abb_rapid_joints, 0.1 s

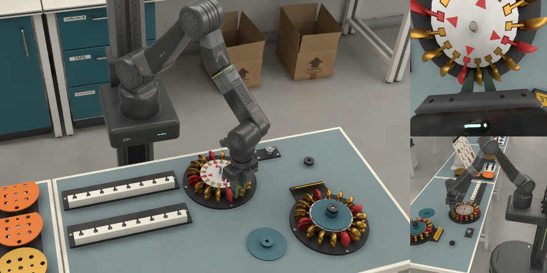R joints -31 50 82 0 48 8, 554 223 22, 1 0 -100, -41 91 0, 21. Torso joints 484. Base. Camera 1700 -256 1313, -72 23 -65, 27 96 3
MoveAbsJ [-31.3,49.7,81.6,-0.4,47.9,7.5], vmax, fine, tool0;
g_MoveTo 20.5;
Set_torso [483.7];
Set_base [0.0,0.0,0.0];

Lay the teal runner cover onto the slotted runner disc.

MoveAbsJ [-31.4,49.4,81.5,-0.4,48.3,7.6], vmax, fine, tool0;
g_MoveTo 28.5;
